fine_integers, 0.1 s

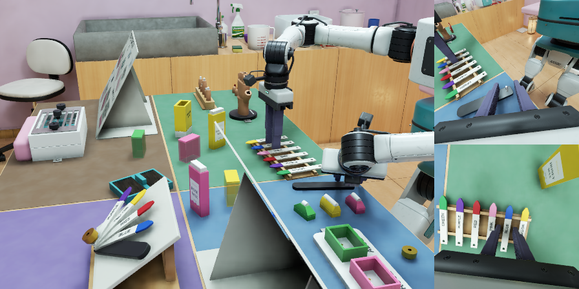R 448 -317 845, 0 0 -100, -16 -99 0, 33. L 412 -44 847, -54 -58 -61, -73 68 0, 40. Base. Camera 1124 647 1342, -42 -82 -40, -89 46 -1
44849,-31691,84481,31299,-2526,38,3294,41205,-4355,84745,9043,-20830,4450,4039,0,0,0

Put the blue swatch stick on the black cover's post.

44858,-31692,84477,31307,-2524,48,28,41219,-4341,84806,9053,-20850,4460,4039,-21,9,1
